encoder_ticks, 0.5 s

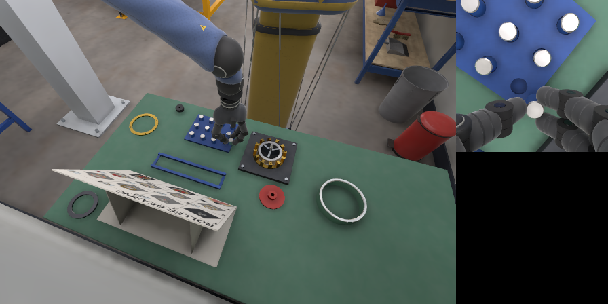R joints 85 44 -119 120 -62 -19 52, 552 -222 59, 0 1 -100, -35 94 1, 9, tips 0 -17 177, 15 14 178, -15 15 179. Torso joints 912. Base. Camera 1048 -173 707, -56 -6 -83, -11 99 0
3015,2544,690,3418,1337,1830,2644,9,0,-17,177,15,14,178,-15,15,179,912,0,0,2048

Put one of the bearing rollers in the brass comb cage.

3035,2435,716,3411,1299,1858,2689,0,0,-13,175,15,12,178,-15,11,177,913,0,0,2048
